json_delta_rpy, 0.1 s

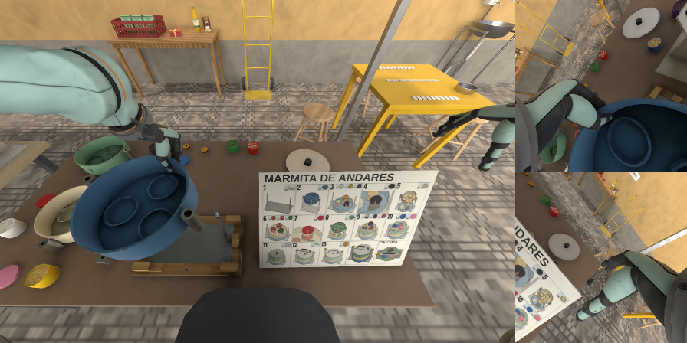R 400 -409 337, -1 0 -100, 99 17 -1, 81, tips 13 -10 103, 18 89 104, 3 90 105. L 400 190 281, -28 6 -96, -94 20 28, 0, tips 13 -30 104, 17 -40 104, 4 -41 104. Base. Head 0 43. Camera 144 -1 575, 63 0 -77, 0 -100 0

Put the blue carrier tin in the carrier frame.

{"left": {"position": {"x": -8.8, "y": 7.5, "z": -0.6}, "rotation": {"roll": -0.4, "pitch": 0.0, "yaw": 3.8}}}
